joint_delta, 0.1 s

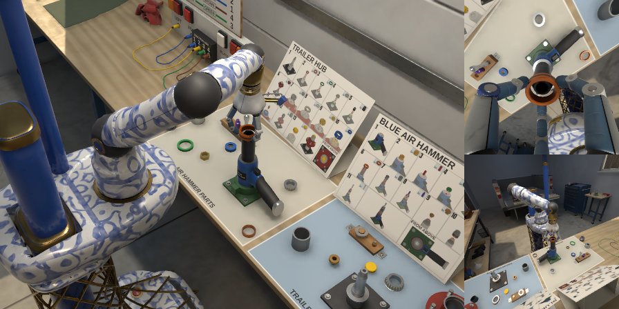R joints 73 49 87 118 126 -68 17, 441 -66 247, 2 1 -100, -94 -35 -2, 51, tips 0 -32 146, 30 17 146, -29 18 146. Torso joints 591. Base. Camera -284 -983 1231, 43 59 -68, 81 -58 0

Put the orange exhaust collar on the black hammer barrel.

R497503493504494507503485t500511496i483493494m518493494 B500500500
